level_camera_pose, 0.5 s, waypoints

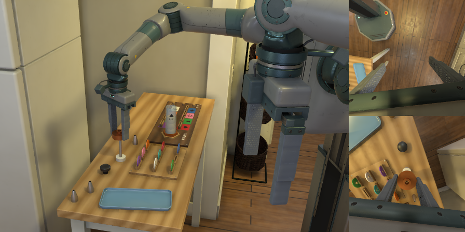R -177 638 1203, 0 100 0, -73 0 68, 53. L 153 334 518, 0 100 0, 11 0 -99, 128. Base. Camera 1548, 1 42 91, 100 -3 0
R456659551500600500427500568053 L538583380500600500511500401128 B500500500

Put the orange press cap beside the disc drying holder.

R456664551500600500427500568043 L538583379500600500511500401128
